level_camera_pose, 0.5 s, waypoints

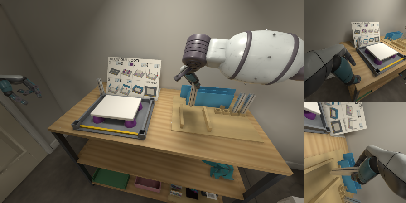R 223 294 557, 56 81 15, -27 1 96, 7, tips 21 39 153, 24 78 155, 9 56 79. L -618 344 504, 53 82 -20, -35 0 -94, 25, tips 22 -26 154, 22 -90 155, 9 -54 93. Base. Head -9 36. Camera 533, 0 59 81, 100 0 0
R556574389556581515473501596007t500500500i500500500m500500500 L346586376553582480465500406025t500500500i500500500m500500500 B500500500 E500500

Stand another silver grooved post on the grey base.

R507574383548582533442501582000t502515495i502484495 L346586376553582480465500406026m499500500 E499500
